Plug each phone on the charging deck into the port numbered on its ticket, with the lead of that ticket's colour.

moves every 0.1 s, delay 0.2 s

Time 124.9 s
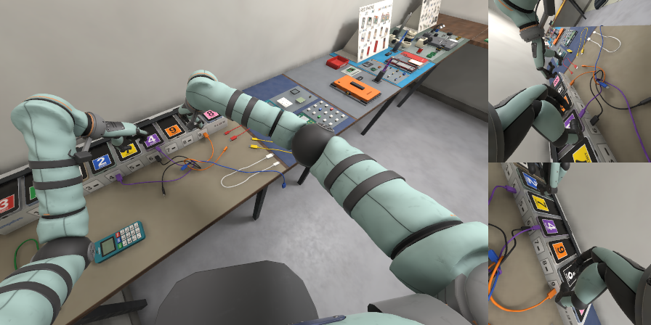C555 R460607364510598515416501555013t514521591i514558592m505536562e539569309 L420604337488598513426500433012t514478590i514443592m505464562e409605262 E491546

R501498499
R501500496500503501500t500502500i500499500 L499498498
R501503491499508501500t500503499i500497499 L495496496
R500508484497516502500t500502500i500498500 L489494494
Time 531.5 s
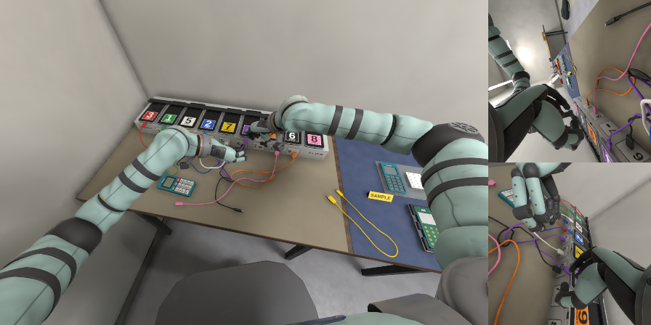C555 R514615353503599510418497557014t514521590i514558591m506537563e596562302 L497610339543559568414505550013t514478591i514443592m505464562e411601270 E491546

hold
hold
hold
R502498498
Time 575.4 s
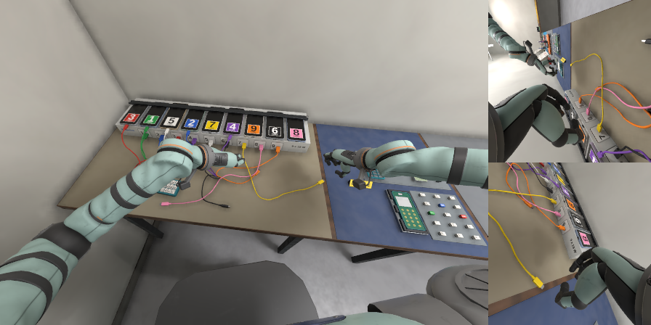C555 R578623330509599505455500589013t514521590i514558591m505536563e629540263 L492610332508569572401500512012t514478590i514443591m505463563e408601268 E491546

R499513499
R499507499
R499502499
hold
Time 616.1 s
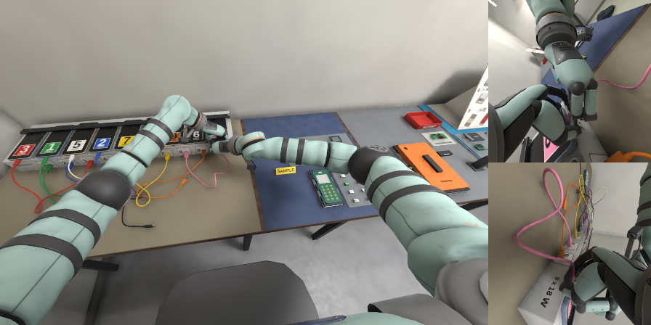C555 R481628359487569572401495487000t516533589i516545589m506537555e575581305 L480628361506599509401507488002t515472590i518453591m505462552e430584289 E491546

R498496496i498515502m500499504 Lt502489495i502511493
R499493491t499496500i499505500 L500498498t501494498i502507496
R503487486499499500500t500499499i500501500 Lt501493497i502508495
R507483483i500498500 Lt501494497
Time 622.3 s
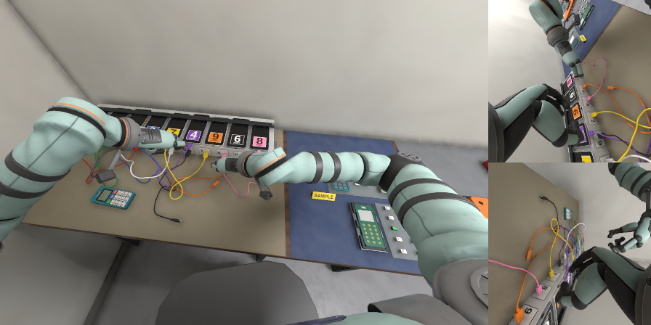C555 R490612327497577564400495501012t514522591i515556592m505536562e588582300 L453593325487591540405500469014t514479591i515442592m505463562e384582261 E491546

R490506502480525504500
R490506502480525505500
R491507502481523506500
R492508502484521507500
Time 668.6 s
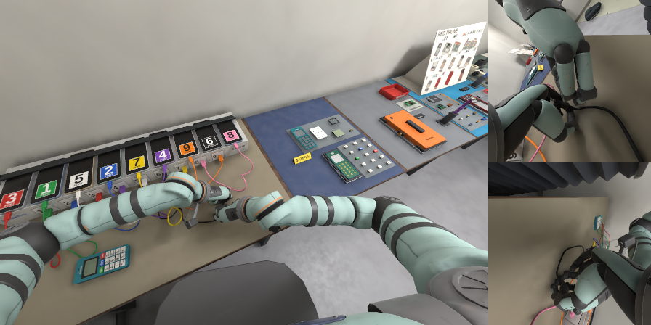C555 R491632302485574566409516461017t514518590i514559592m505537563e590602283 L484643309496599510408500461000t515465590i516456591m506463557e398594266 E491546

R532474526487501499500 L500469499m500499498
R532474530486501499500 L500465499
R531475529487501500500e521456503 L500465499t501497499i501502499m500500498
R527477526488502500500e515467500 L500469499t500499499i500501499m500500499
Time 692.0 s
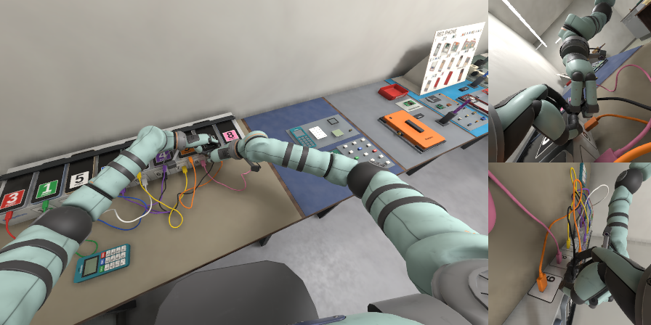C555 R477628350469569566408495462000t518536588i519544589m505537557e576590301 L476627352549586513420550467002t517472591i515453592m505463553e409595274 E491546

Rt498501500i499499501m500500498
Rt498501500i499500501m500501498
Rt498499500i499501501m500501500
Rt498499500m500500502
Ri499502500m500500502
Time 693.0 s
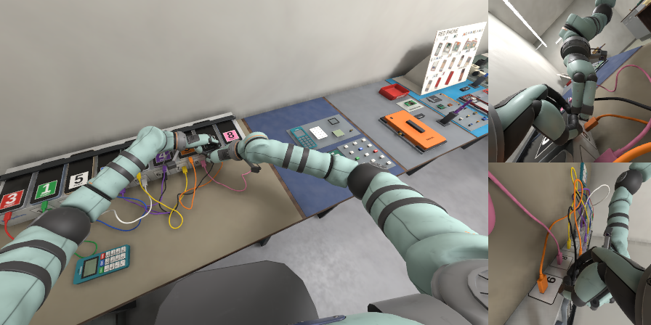C555 R477628348469569566408495462002t515529591i515551592m505536557e577590299 L477627351549586512420550467002t517472591i516453592m505463553e409595273 E491546

R501491490t499496500i499503500 L500498500
R506487487500499500500
R510485486 L500498499500501500500
R511486487t500501500
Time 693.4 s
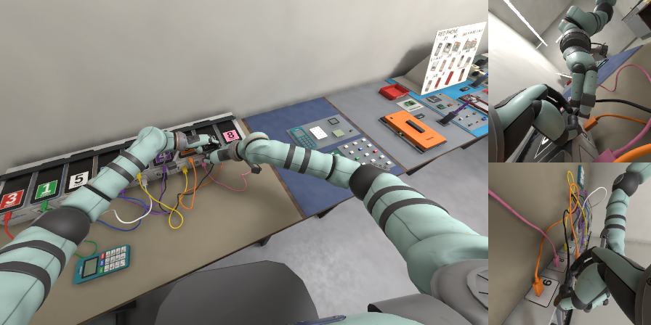C555 R478625345469569566408495462019t514517591i514561591m505536562e578590299 L477627351549586513420550466002t516472591i516453592m505463553e408595273 E491546

R510489491499500500500
R505493495
R501497497
hold
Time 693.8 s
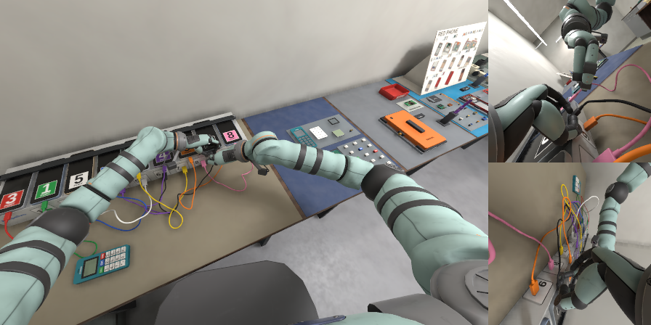C555 R482621341469569565408495461018t514518591i514561591m505536563e584589297 L477627351548587513420549466002t516472591i516453592m505463553e408595273 E491546

hold
R496503503t500502500i500497500
R492507506t501504500i501495500 L500498500500502500500
R490509507
R491510508t501504500i501495500 L500498499500502499500
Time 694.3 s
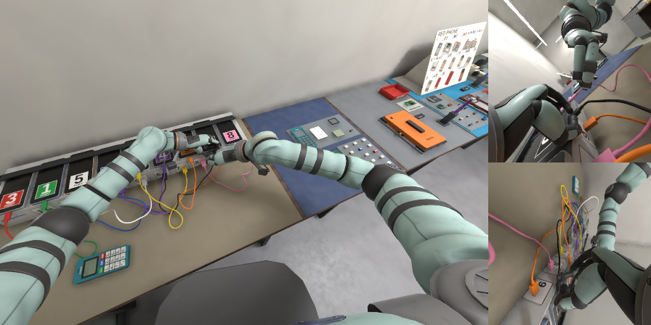C555 R481621341469570565408495461017t514518591i514561591m505536563e583589297 L477627351548587513420550466002t516472591i516453592m505463553e408595273 E491546

R494509506i500495500
R497507504i500495500 L500498500500502500500
Rt500502499i500495500
R500500500t500503499i501495500
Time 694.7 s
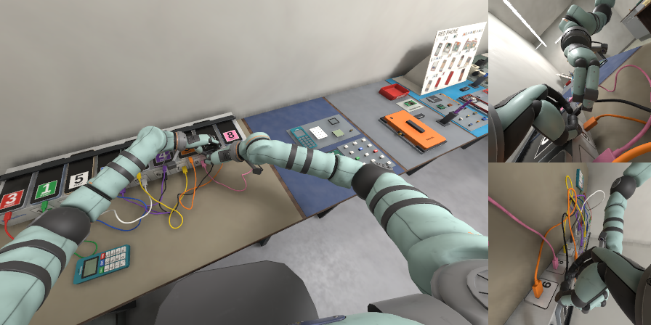C555 R478626345469570565408495461010t515523591i515555591m505536563e579590298 L477627351549586512420550467002t516472591i516453592m505463553e409595273 E491546

Rt500503500
Rt500503500
Rt500503500i500498500
Rt500503500i500499500
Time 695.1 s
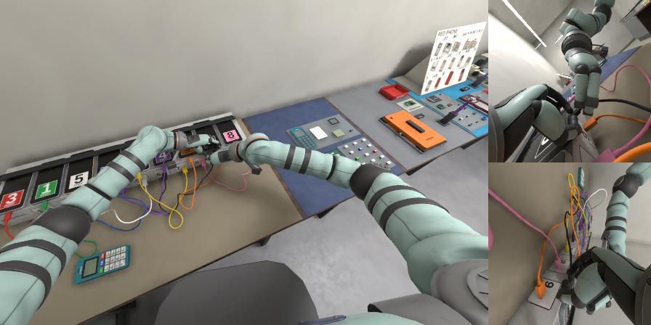C555 R477627346469569565408495461004t515526590i515549592m505536563e578590299 L477627351548587512420549467002t516472591i516453592m505463553e409595273 E491546

Rt500504500
Rt500500499i500499500
R500498500t500504497i501494497m500500498
R499498501t500500499i500499500m500500499
R498499503t501506498i501495498m500500499
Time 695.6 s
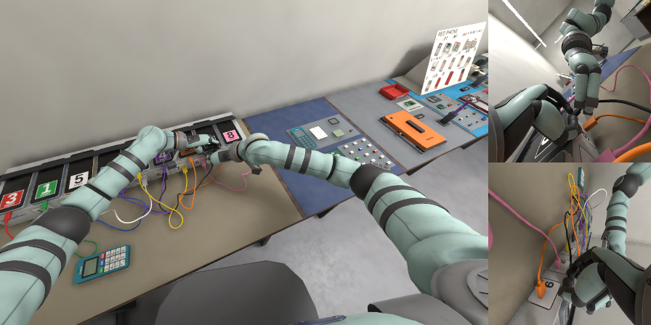C555 R477627346469569565408495461000t515529590i516548592m505536563e578590299 L477627351548587512420549467002t516472591i516453592m505463553e409595273 E491546

R498499505t499502501i499503501m500500501
R498499507501500500500i499503501
R498499508501501500500t498501502 L499499501
R498498509i499504503
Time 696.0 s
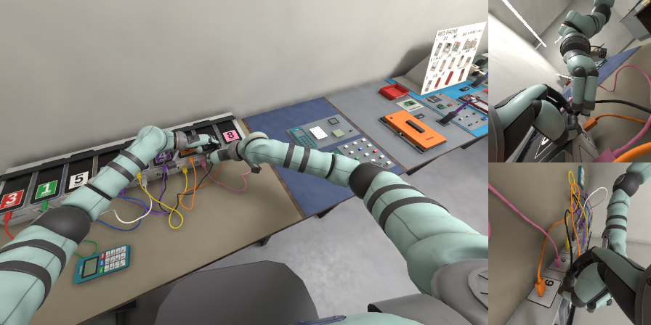C555 R477627347469569565408495461000t516531589i516544590m505536561e577590300 L477627351548587512420549467002t516472591i516453592m505463553e409595273 E491546

R498498510t500502500i500500502 L498500502500502499500
Rt500506497i500496499m500500498
Rt500510495i501492497m500500497
Rt500511494i501491496
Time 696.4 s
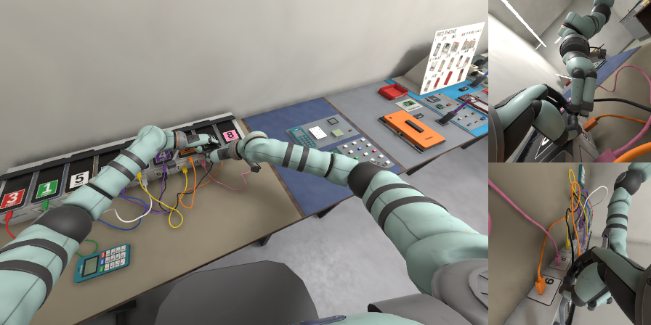C555 R477627349469569565408495462000t516532590i516546589m505536562e576589301 L476627352549586512420550468002t516472591i516453592m505463553e409595275 E491546

Rm500500497
Rt500510495m500500497
Rt499507497i500493498 L498501502501502500500
R497498503t499506498m500500497 L499500500
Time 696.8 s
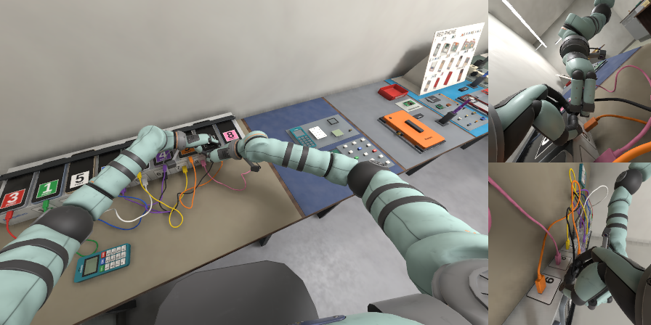C554 R477628350469569566408495462000t517535587i518544588m505536559e576589301 L476627352549586512420550467002t516472591i516453591m505463553e409595275 E491546

R497498501t499505498i500494499 L500500499500502500500
R498497502t499504498i500496499m500500497
Rt499503499i500498500
Rt498502500i498499501m500500498
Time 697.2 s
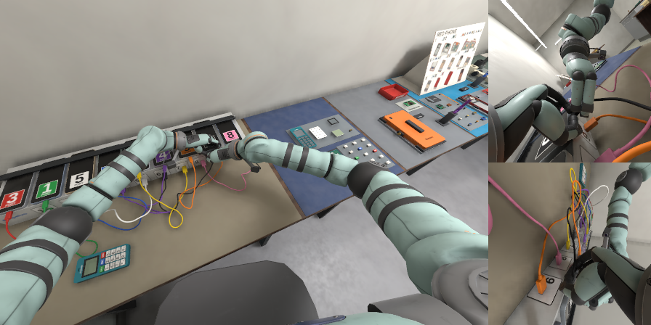C555 R477628349469569566408495462000t517535588i517543589m506537556e576590300 L477627352549586512420550468002t516472591i516453591m505463553e409595274 E491546

Rt498501500i499500501m500501499 Lt496487493
R498497502t498500500i499501501
R499498502500500500500t498496501i499505502m500500502
R499498501t498490503i498512503m500500505
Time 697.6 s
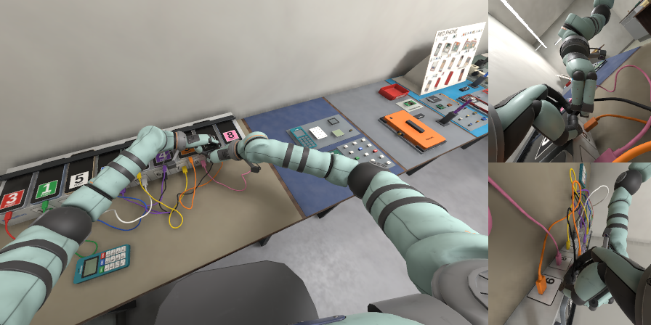C555 R477628348469569566408495462000t517534589i517543589m506537553e577590300 L477626351549586512420550468002t516472591i516453591m505463553e409595274 E491546

R500498501t498486501i498517502m500499508 L500500499
R499497500t498486501i497518502 L500500499500501500500
R499495496t499491500i498516502m500500505 L500499499
R501492491i499506500 L500498499500500500500
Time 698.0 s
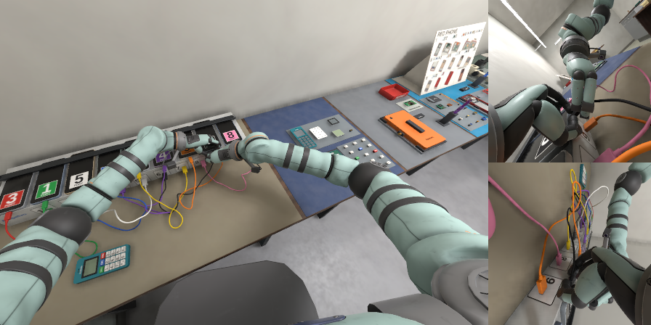C555 R477628348469569566408495462008t515524591i515553591m506536559e577590300 L477627351549586512420550468002t516472591i516453591m505463553e409595274 E491546

R506488488i500500501
R510485485499499500500i500498500 L500498499500501500500
R511486487i500498500
R510489491
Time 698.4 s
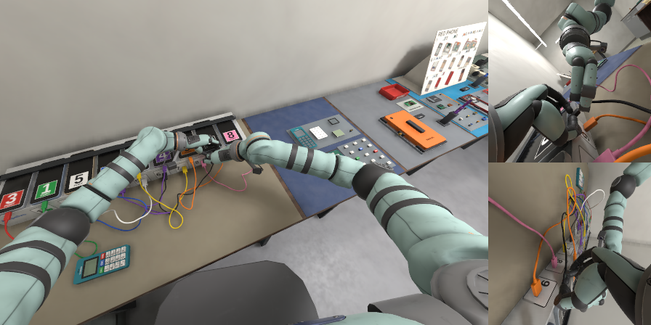C555 R479624344469569565408495462019t514518591i514562592m506537563e579590298 L477627351548587513420550467002t515472591i516453591m505463553e408595273 E491546

R506493495
hold
hold
hold
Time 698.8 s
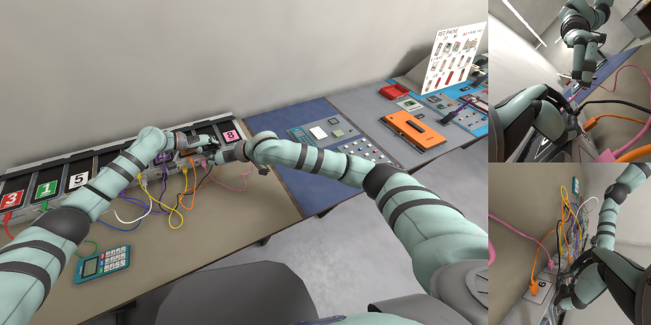C555 R482620341469569565408495461019t514518591i514561591m506537563e584588298 L477627351548587513420550467002t515472591i516453591m505463553e408595273 E491546

R502497499 L500498500500501500500t498493497i501508495
R504495498 L500499500500500500500t500499500i500501500
R507492498 Lt500501500i500499500
R509491497 Lt500502500i500498500
R508493498 Lt499503500i500497500
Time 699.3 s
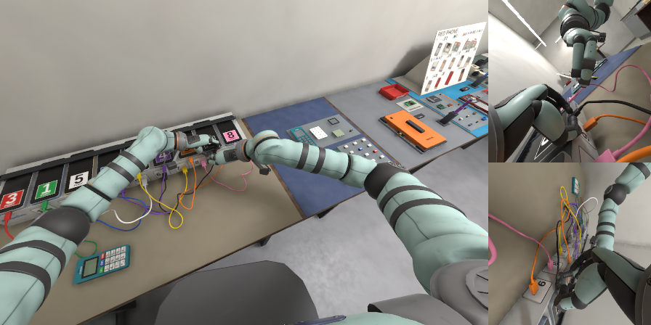C555 R483620341469569565408495461019t514518591i514561591m506537563e585588298 L477627351548587513420550466002t515473591i515453592m505463553e408595273 E491546

R506494498 L500498499499501501500t499504500i500496500
L500496498499501502500t498509500i499490500m500501503
L499494497499500503500t497510500m500501506e495490504
L499489495497501507500t497509500m500501507e491483507
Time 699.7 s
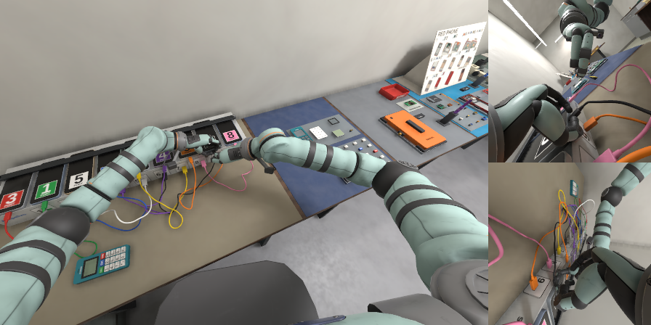C555 R486617340469569565408495461019t514518591i514561591m506537563e589586297 L477627351548587512419549466006t516475591i516450592m505463553e408595273 E491546

L499485494496501510500t497506499i499497500
L500486494497501509500t499500500m500500504
L500489495497501506500t500496500
L500494497498500503500t501495500
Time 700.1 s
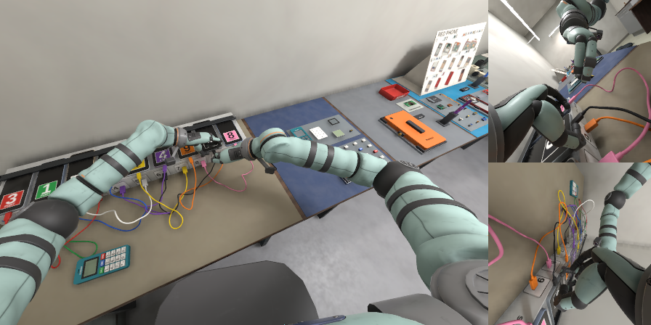C555 R486617340469570565408495461019t514518591i514561591m506537563e589585297 L476623349539592509415539465020t513485591i515442592m505464560e405589275 E491546

Lt501496500
L500498499
hold
Rt500502500i500498500
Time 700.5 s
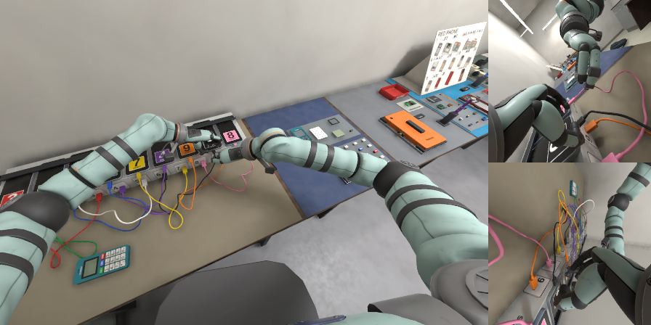C555 R486617340469570565408495461019t514518591i514561591m506537563e589585297 L476621348533594506413533464016t514481591i514441592m505464562e403585277 E491546

R501496497t500503499i500497499m500500499 L501496499
R502494495t500502500i500498500m499500500 L501493498
R504491491t500503499i500496499m500500499 L502490494
R507489486t500508497i501492497m500500497 L503488490
R513487478t500501500i500499500m501500500e515502490 L505487484
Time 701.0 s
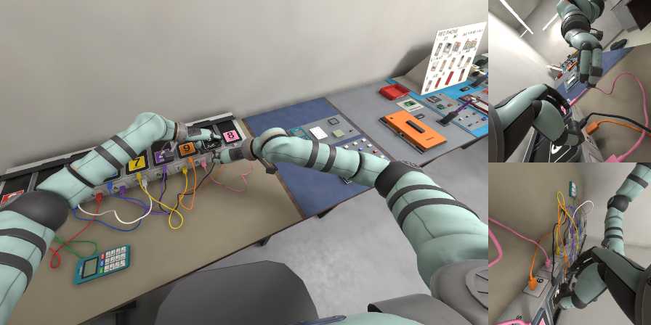C555 R487616338469570565408495461015t514520590i514559591m505537562e590585297 L476619348533594506413533464015t514480591i514441592m505464562e403584277 E491546

R519487472t500498501i500503501m500500501e520502486 L504486478501498500500
R524486470499503501500i499505502e525498484 L498484475502494501500
R528485472497506501500e527495482 L489481475503491501500
R531481482495510501500 L477475479504487500500
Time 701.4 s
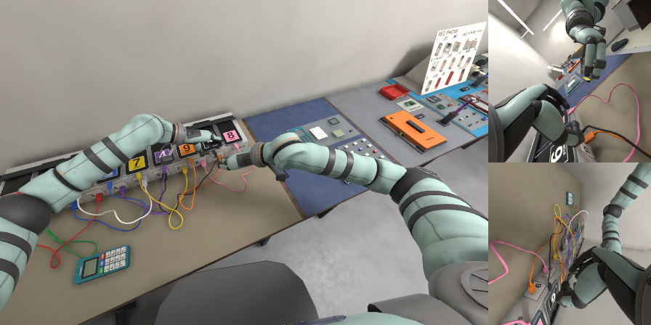C555 R494611328469570565408495462012t514522590i514557591m506537562e596585292 L477614340533594508414533463015t514480591i514441592m505464562e397582274 E491546

R533476495492516502500 L467470485505484501500
R534471507490521503500 L461468489506482502500
R535468516489525505500 L458467491506480502500
R535467520488527507500 L458467491506480502500
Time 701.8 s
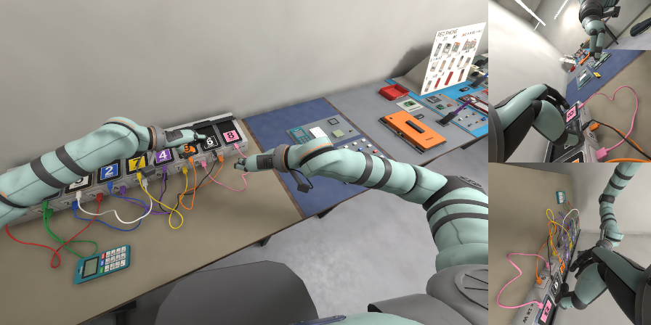C555 R508602323479575563402489481015t514520591i514559591m505537562e608582285 L466603334528594522423535447015t514480591i514441592m505464562e383575265 E491546

R536466521489527509500 L459466491505480503500
R536465520491527511500 L459466491505480504500
R536466520493528511500 L459466492505480505500
R536467520494529512500 L458466492505480505500
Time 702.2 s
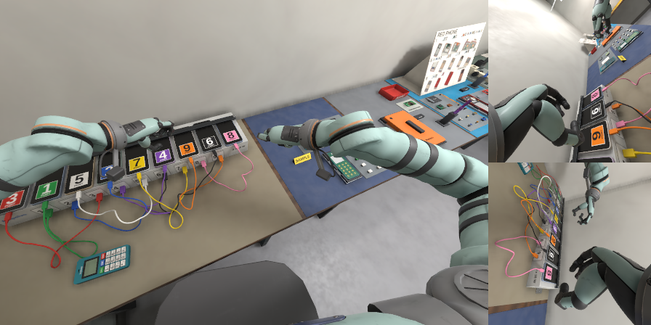C555 R524588332494584555405478523015t514520591i514559591m505537562e616571282 L447588331515592537440538430015t514480591i514441592m505464562e372565251 E491546

R536467520496528513500 L459467492504481505500
R532470517498526512500 L463470493503482505500
R527475514499522510500e504492496 L468475495503484504500
R520482511500516507500 L477482496502489503500
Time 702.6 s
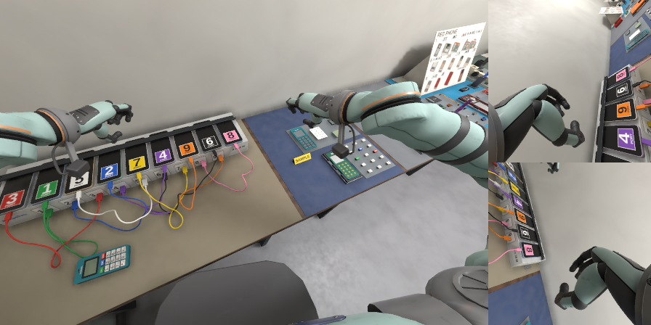C555 R540574341499587549429465561015t514520591i514559591m505537562e622562277 L428574328497589545460540418015t514480591i514441592m505464562e367552239 E491546

R513488507500511505500 L486488497501493502500
R506493503 L493493498
L498497499500499501500
L500498499
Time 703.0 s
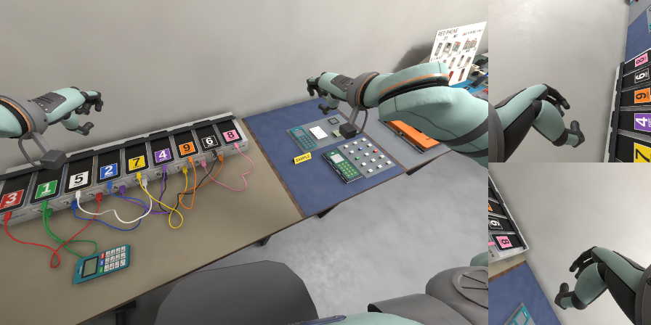C555 R547567345500588548447459575015t514520591i514559591m505537562e624558275 L419567326487588546471541414015t514480591i514441592m505464562e366544233 E491546

hold
E502500
E518500
E546500
E580500
